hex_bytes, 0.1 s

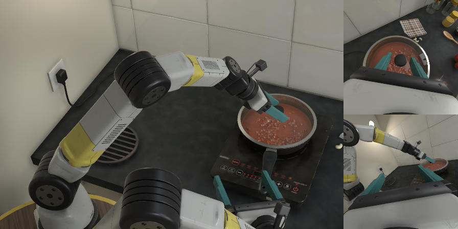R 92 1069 881, -24 7 97, 96 17 22, 110. L 241 1225 1276, 64 75 17, 26 0 -97, 62. Camera 2240, -5 69 72, 100 7 0

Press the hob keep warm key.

7FF8058028008008000007FC83C7487EE7FC815701
